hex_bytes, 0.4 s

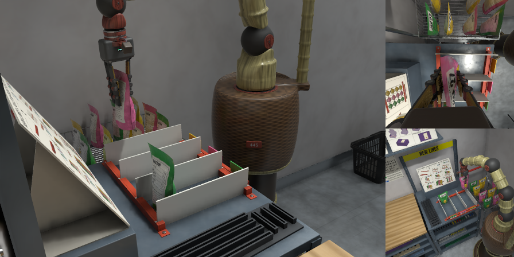R -229 354 1066, 0 100 1, 82 -1 57, 28. Base. Camera 600, -1 40 92, 100 3 0

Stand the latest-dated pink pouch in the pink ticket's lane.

2A071C87E8107FF7E4CB6800800800
